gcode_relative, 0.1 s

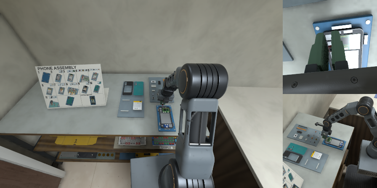R 509 -43 69, 14 6 -99, -11 -99 -8, 9. Base. Head -6 47. Camera 19 158 691, 68 -7 -73, -11 -99 0

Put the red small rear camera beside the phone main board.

G91 G1 X-7.4 Y3.4 Z-7.0 A0.3 B0.3 C0.4 S8.1
